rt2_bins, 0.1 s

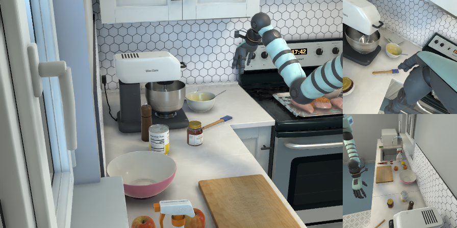R 612 218 1267, -7 18 -98, 99 -6 -8, 92, tips 15 -7 124, 25 98 127, 5 102 125, -16 102 122, -39 100 104. Base. Camera -1052 792 1774, 91 -15 -38, -17 -98 -2

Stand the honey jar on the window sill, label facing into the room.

0 127 139 113 138 128 123 5 128 128 128 128 128 128 128 128 128 128 128 128 128 128 128 128 128 128
